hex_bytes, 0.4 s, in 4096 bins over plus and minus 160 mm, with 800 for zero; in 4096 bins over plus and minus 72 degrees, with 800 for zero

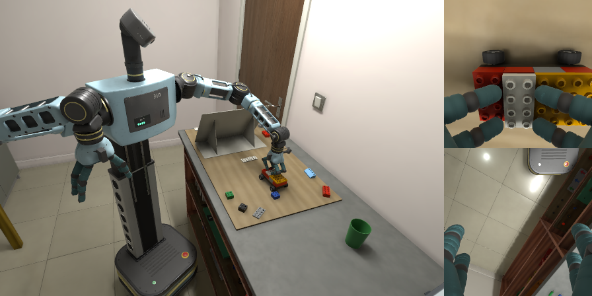R -304 449 521, 0 100 0, 65 0 76, 112, tips 19 -66 131, 19 66 131, -19 66 131, -19 -66 131. L 290 769 1005, -1 100 0, 44 1 -90, 28, tips 19 22 109, 19 -22 109, -19 -22 109, -19 22 109. Base. Camera 1702, 2 53 85, 100 -4 0

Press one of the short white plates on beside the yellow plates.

8008008008008008000008008008008008008008008008008008008007FB7FF7DF800800800BDE800800800800800800800800800800800800800800800
